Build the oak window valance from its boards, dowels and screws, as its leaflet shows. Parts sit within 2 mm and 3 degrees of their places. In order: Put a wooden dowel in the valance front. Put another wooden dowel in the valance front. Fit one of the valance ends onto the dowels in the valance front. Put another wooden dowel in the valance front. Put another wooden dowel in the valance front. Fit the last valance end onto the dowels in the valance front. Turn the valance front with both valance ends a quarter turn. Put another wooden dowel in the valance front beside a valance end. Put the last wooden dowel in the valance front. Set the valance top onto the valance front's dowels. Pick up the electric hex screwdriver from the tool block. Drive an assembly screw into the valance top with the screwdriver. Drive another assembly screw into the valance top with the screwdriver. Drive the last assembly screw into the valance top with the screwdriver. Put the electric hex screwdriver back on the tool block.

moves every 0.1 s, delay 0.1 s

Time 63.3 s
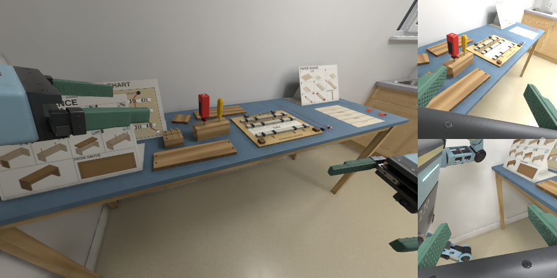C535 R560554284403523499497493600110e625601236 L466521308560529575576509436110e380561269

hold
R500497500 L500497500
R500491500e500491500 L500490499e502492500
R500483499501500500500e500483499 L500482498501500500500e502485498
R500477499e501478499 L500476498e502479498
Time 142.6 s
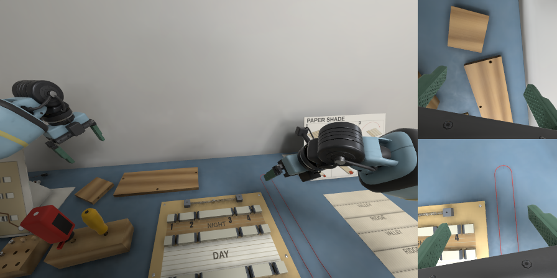C535 R562593332491591541598500522110e633557271 L385590355504600504534495594110e383556279

L487549496494500500500
L485548490
L485546486501500500500
L486543486502500500500
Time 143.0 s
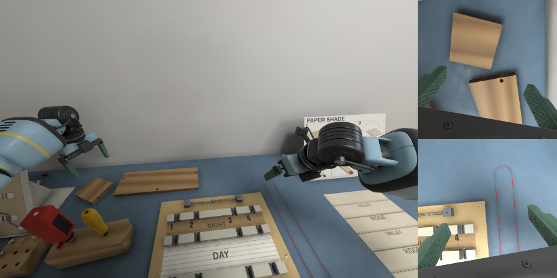C535 R562593332491591541598500522110e633557271 L380608353505600496534502594110e384562279

L488538488
L491530490501500500500
L494521493501500500500
L497510496
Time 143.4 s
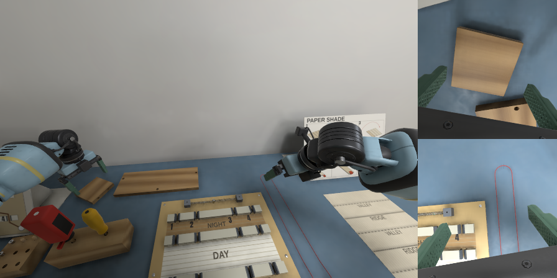C535 R562593332491591541598500522110e633557271 L375625348505600498534501594110e379570272

hold
L500500500
hold
L500502500
L500509500499500497500
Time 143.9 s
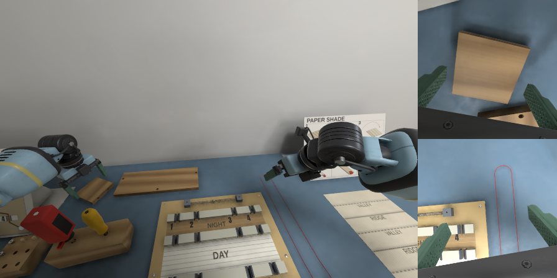C535 R562593332491591541598500522110e633557271 L374628347505600498534500594110e378572271

L500518499498500494500
L500520500498500495500
L501516500498500497500
L501508500
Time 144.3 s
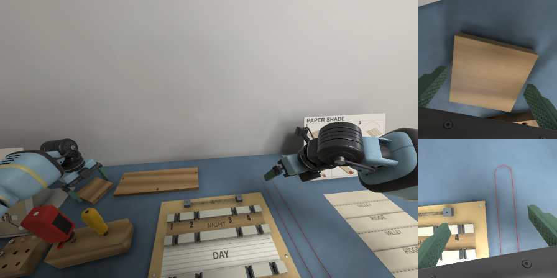C535 R562593332491591541598500522110e633557271 L374634346511599496534500594110e381573273

L500503500
hold
L500500500
L500500500500500500475
hold
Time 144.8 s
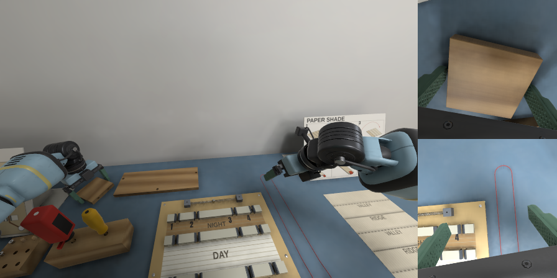C535 R562593332491591541598500522110e633557271 L374637347512599495534501594110e382574274

hold
hold
L500498500
L501487501
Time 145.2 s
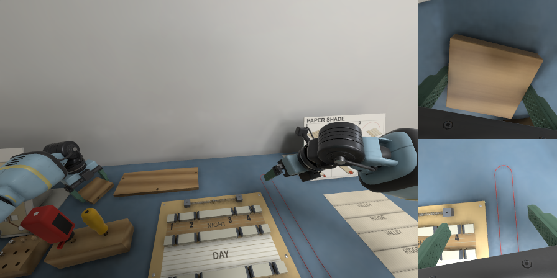C535 R562593332491591541598500522110e633557271 L374636346512599495534501594099e382574274

L502474503501500500500
L505463509502500502500
L509457514502500503500
L514454517503500504500
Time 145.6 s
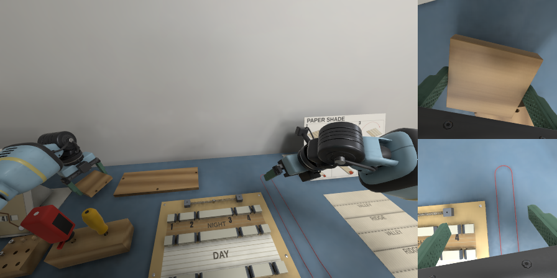C535 R562593332491591541598500522110e633557271 L376624349510599497534500594099e381570274

L516454516504500504500
L519455513505501502500
L521455508507501500500
L525457503508502499500
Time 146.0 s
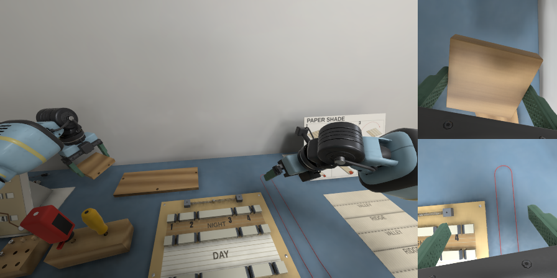C535 R562593332491591541598500522110e633557271 L385602356506600505535493593099e381561277

L529459499509505498500
L534466495510509498500
L536473491511511498500
L537481488510513498500
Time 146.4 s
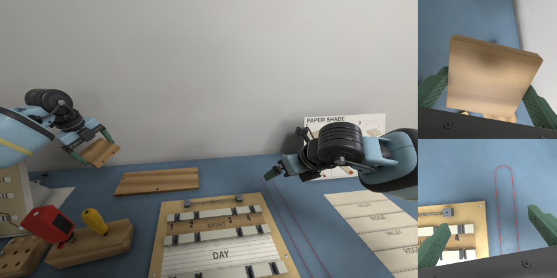C535 R562593332491591541598500522110e633557271 L397588355509598518543480588099e378559274

L536485486510514498500
L535487486510514498500
L535487486510514498500
L536486486510514498500
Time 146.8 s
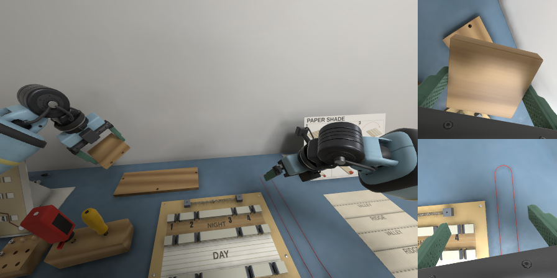C535 R562593332491591541598500522110e633557271 L413581349516594531559466573099e374561269

L536486486510514498500
L535487486510514498500
L535487486510514498500
L535487485510514498500
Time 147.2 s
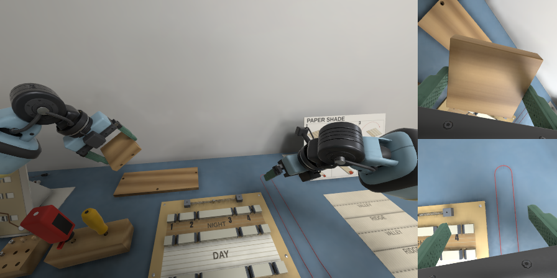C535 R562593332491591541598500522110e633557271 L430574342528587541573453549099e372563267

L535486485511514498500
L534486486510513498500
L533487487509513498500
L527489489508511499500
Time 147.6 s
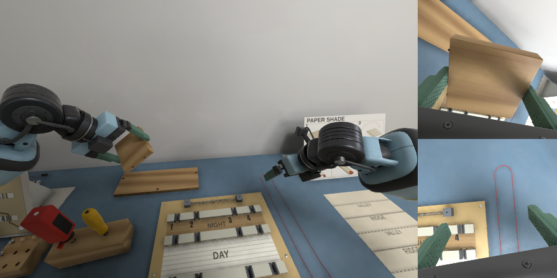C535 R562593332491591541598500522110e633557271 L444569336538580547579446529099e372564267

L520492492506508499500
L511496495503504499500
hold
hold
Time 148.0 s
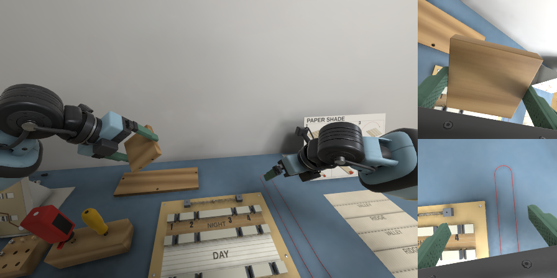C535 R562593332491591541598500522110e633557271 L451566333544576549580443517099e374565268

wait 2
L500499500
B495503500
B486508500
B475515501
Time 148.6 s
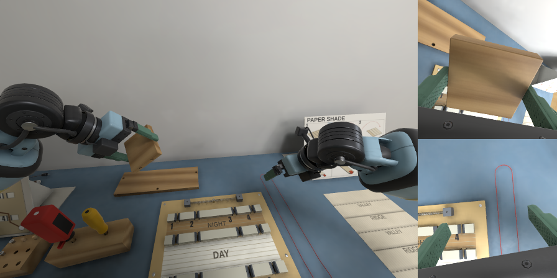C535 R562594331491591541598500522110e633557270 L451566333543576548580443517099e374565268

B466520501
B458524501
B452528501
B448531501
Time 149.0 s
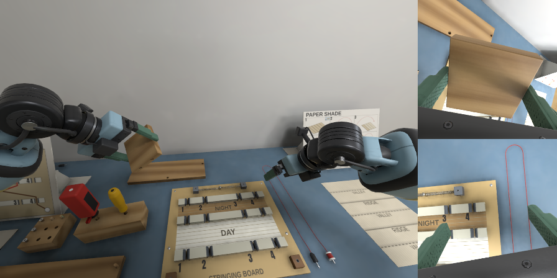C535 R562593332491591541598500522110e634557273 L451566333544576548580443517099e375565271

B446532501
B445532501
B446532501
B449530501
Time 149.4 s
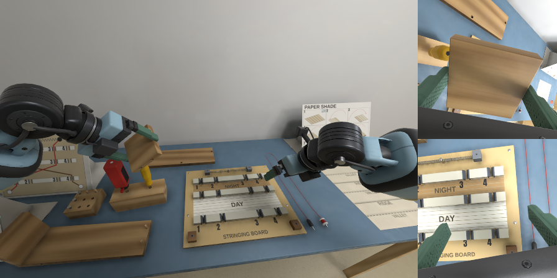C535 R562593332491591541598500522110e633557271 L451566333544576548580443517099e374565269

B454527501
B460523501
B468519501
B477513500
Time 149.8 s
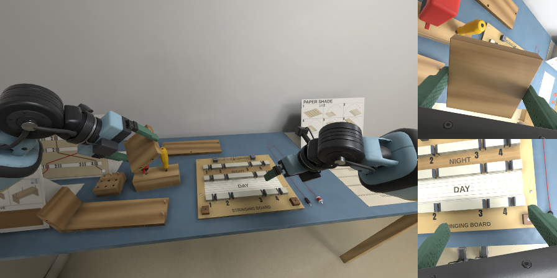C535 R562593332491591542598500521110e633557272 L451566333544576549580443517099e374565269

B487507500
hold
hold
hold
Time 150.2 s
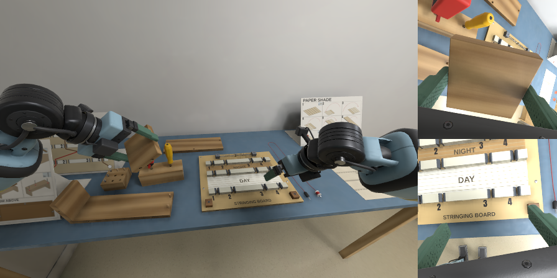C535 R562593332491591541598500521110e633557271 L451566333544576549580443517099e374565268

hold
hold
hold
hold
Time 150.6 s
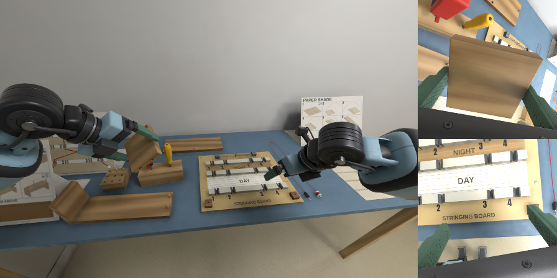C535 R562593332491591541598500522110e633557271 L451566333544576548580443517099e374565269

hold
L500500500
hold
R500500500500500500460 L500501500501501500500
R500500500500500500460 L501505500504504499500
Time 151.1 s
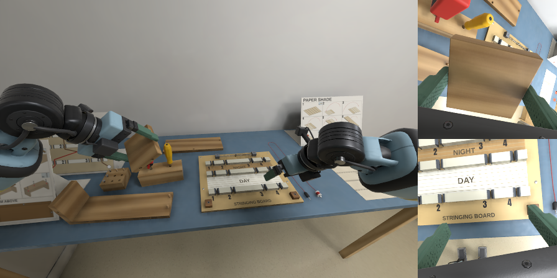C535 R562593332491591541598500522110e633557271 L451566333544576548580443517099e374565268

R500500500500500500460 L502509500508507499500
R500500500500500500460 L503512500510510499500
R500500500500500500460 L503514500512512498500
R500500500500500500460 L503515500513512498500
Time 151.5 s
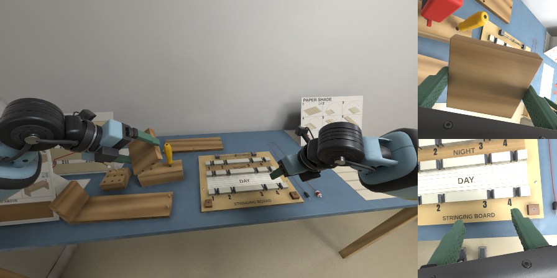C535 R562593332491591541598500522058e633557271 L452570333549570551581441503099e372569264

R500500500500500500463 L504515500513512498500
L504514500512512498500
L504515500512512498500
L504515500512512498500
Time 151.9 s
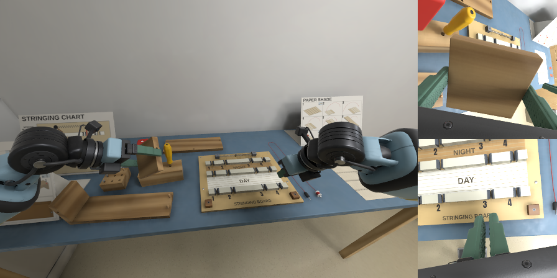C535 R562593332491591541598500522004e633557271 L454577333561559553577441476099e368576256

R495500500500499500500 L503516499512513498500
R482498499500495500500 L503515499512513498500
R468497499499491499500 L503515500513512498500
R456496500499489499500 L503515499513512498500
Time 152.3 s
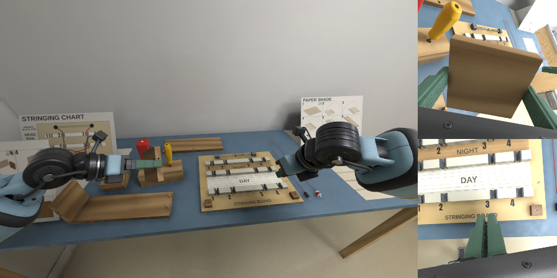C535 R559593332489591541597500525004e631558273 L455584333573547549568445452099e367581250

R448496500499487499500 L503516499512512498500
R446495500499486499500e464501536 L503516499512512499500
R446495499499485499500e462499533 L503516499513512499500
R447495499499485499500e460499531 L503515498513512498500
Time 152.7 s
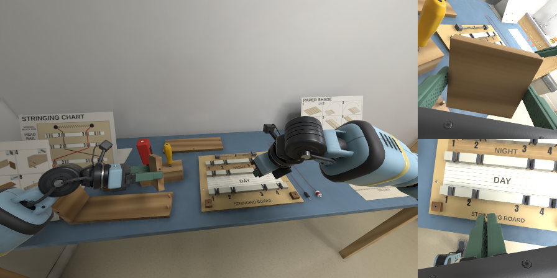C535 R537591332483592536590499543004e618560289 L457591332583536543556455431099e369588246

R447496499499486499500e459500528 L503516498512512498500
R446495499499486500500e457498525 L503516498513512498500
R447495499499486500500 L503515498513512498500
R447496499500486500500 L503517498512512499500
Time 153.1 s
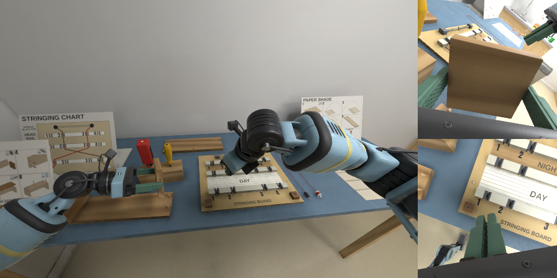C535 R511589331476593530577499564004e594558304 L458599331592525531538470412099e376599245

R447495499500486500500 L503515498513512499500
R447495499499486499500 L503516498513512498500
R447495499499485499500 L502517498512512498500
R447495499499485500500 L502517498511511499500
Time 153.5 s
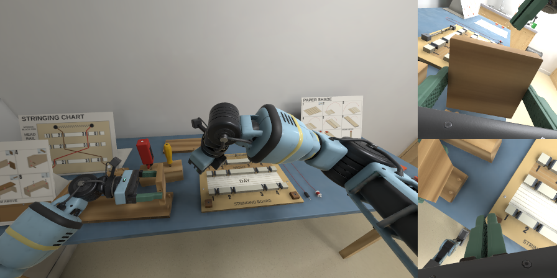C535 R490587331473593524563499577004e579557309 L459605330596519520522485404099e382604247

R449496499499486500500 L502516498509509499500
R452498499500488500500 L502515499507507499500
R459502501500490500500 L501512499504504500500
R471506502500494500500 L500506500
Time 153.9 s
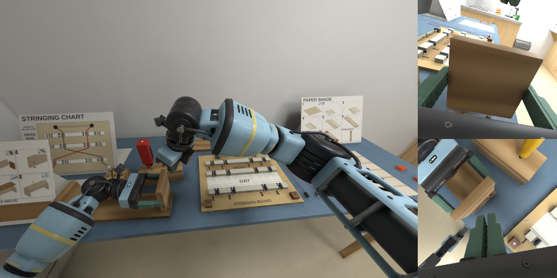C535 R465586331469594515544500590004e554554310 L460613329599515507507499400099e388608251

R483507502500497500500
R494505502
hold
hold
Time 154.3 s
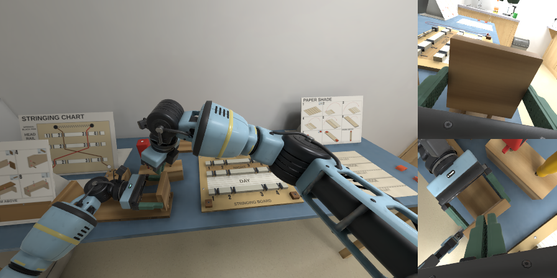C535 R458588332469594513540500592004e549555310 L460614329599515507507499400099e388608251

hold
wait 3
R500500499
hold
hold
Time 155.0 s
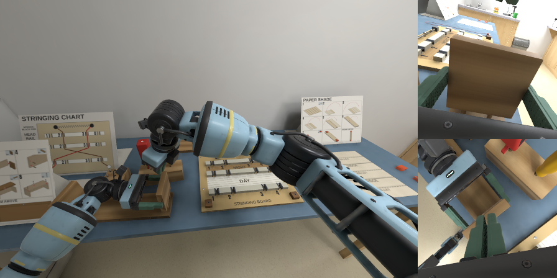C535 R459588332469594514540500592004e549555310 L460614329599515507507499400099e388608251

R499506499 L502501500501501499500
R498512498 L503503500501501498500
R498516498 L502503500
R499515498 L501503500
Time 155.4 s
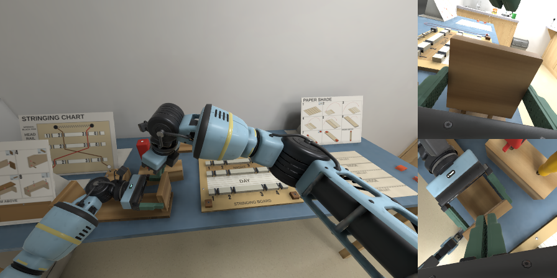C535 R458592331469594514540500592004e549557309 L461615329599514506506500400099e389609251

R500514499 L501503500
R500512500 L500505500
R500510500 L500505500
R500508500 L500505500
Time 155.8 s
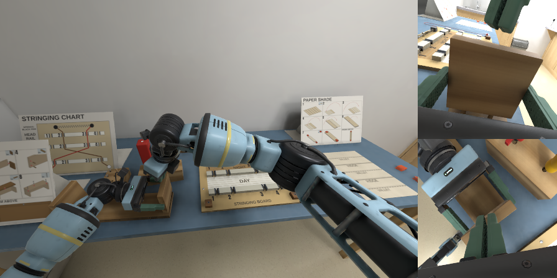C535 R458597331469594514540500592004e550560309 L461617329599514506506500400099e390609251

R500505500
L500503500
hold
hold
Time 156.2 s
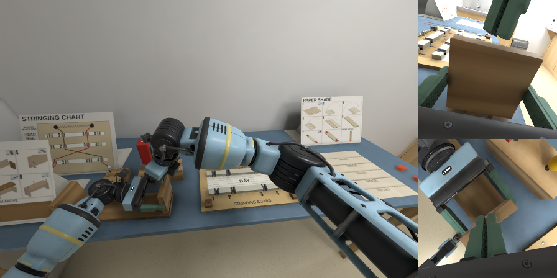C535 R458599331469594514540500592004e550561309 L461617329599513506506500400099e390609251

R500507500 L500507500
R500515501 L500511500
R500517501 L500513500
R500516501 L500515500
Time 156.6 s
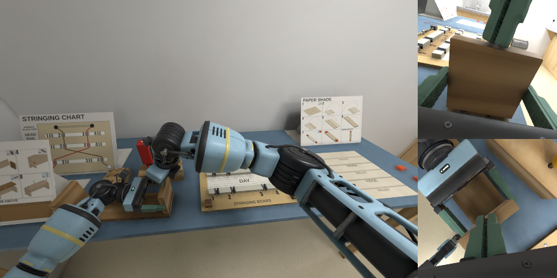C535 R458603331468594514540500592004e550563309 L461618330599513506506500400099e390610251

R500521501 L500517500
R500524501 L500518500500500501500
R500525501499500499500 L500518500
R499526501 L500518500
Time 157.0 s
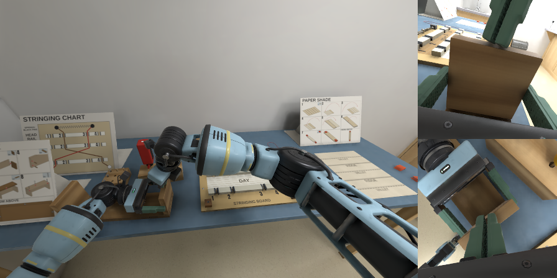C535 R458605332467593515540499592004e550564310 L461621331599512506506500400099e391610252

R499525501
hold
hold
R500515501499500498500 L500512500500500502500
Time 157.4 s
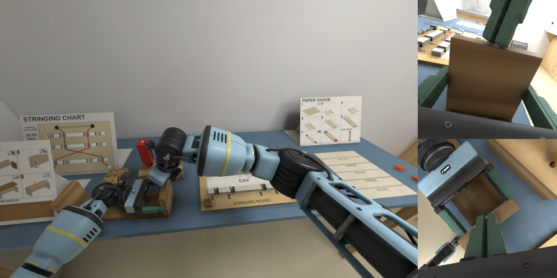C535 R457605332467593515540499592004e550565310 L461621331599511506506500400099e392611253

R500507500499500499500 L500508500500500501500
R500500500500500500500 L500505500
R501495499 L500502500500500501500
R500494499
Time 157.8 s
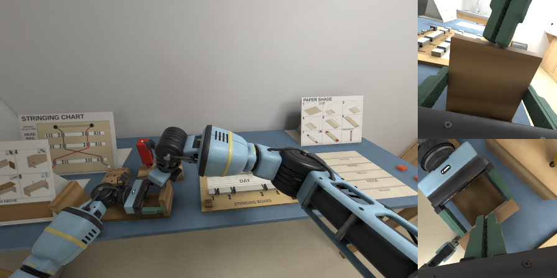C535 R458604330467593515540499592004e552564309 L461620329599510506506500400099e392611250

hold
hold
hold
hold
hold
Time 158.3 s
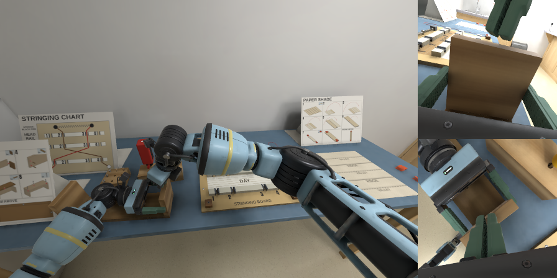C535 R458603331467593515540499592004e552564309 L461621329599510506506500400099e392611250

hold
R500502501
hold
R500502500
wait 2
L500502500500500501511
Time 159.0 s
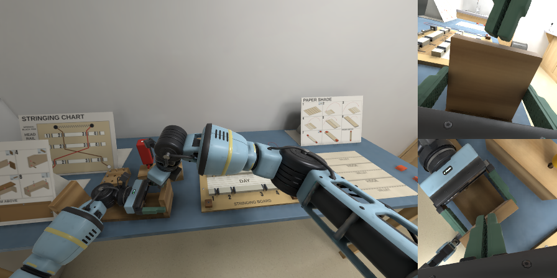C535 R458603331467593515540499592004e552564309 L461621329599510506506500400099e392611251

hold
hold
hold
R501495500500501500500 L494496499
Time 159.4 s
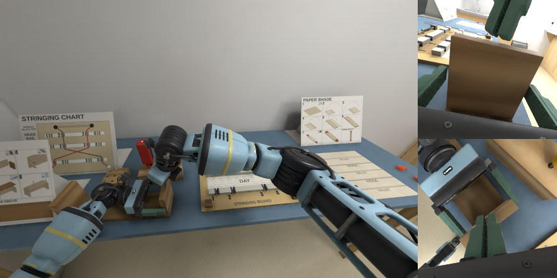C535 R458603331467593515540499592004e552564309 L461621329599511506506500400110e392611250

R503484499500503499500 L484489499500500499500
R503479499500507500500 L477482495499498500500
R501485499500513501500 L477478487496493503500
R500494499501512501500 L485482485496492504500
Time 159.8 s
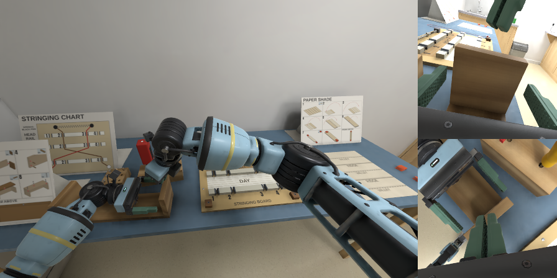C535 R459597331468593518547499588004e552561309 L454615328599512509509498400110e388609248

R500498499501506500500 L494491492498496502500
L499499499
hold
hold
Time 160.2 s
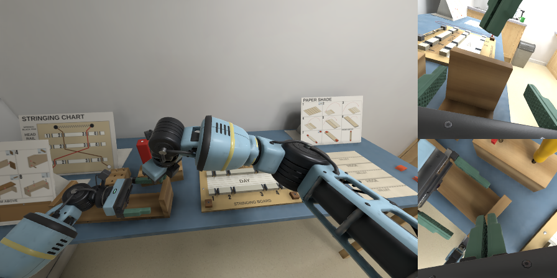C535 R459596330469593522555499584004e551559309 L451612325598515514515496401110e381606242

hold
hold
R500499500
hold
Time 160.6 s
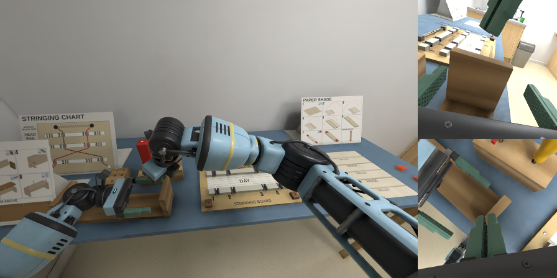C535 R459596330469593522555499584004e551559310 L451612325598515514515496401110e381606242

hold
hold
R499502499501507501540 L497493490497494503460
R499503499502515501540 L494485480493488507460e469478468
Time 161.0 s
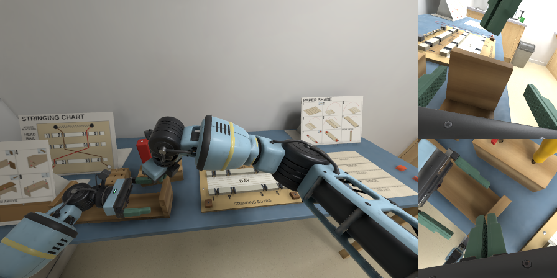C535 R459596330469593522556499583004e551559309 L451611325598515515516495401110e381606242

R499503498502517502540 L492482475492486508460
R499503499502517502532 L493484475492486507460
R500505500502518502500 L494485477492486507500
R500505501503517502500 L493484477492486507500
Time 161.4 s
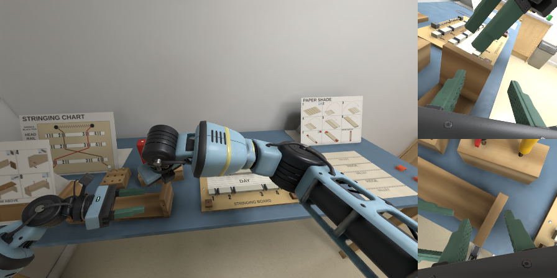C535 R459597330474591532575498566050e550560309 L448604314590529533538487408054e367594228

R501505500503517501500 L492484477492486507500
R500504499502517501500 L492485478492486507500
R500504499502517502500 L489487483492486507500
R501505500503517502500 L486489488492486507500
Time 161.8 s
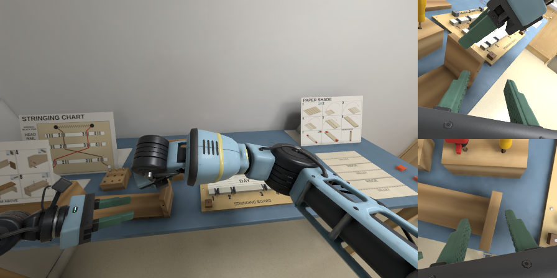C535 R459599330482589542590498543050e546561308 L444597305577543547559483421050e356569219

R500506500503517502500 L481491494492486508500
R500505499503517502500 L477494500492486508500
R501506499502516501500 L471498509492486507500
R500507499502514501500 L465501517492486507500
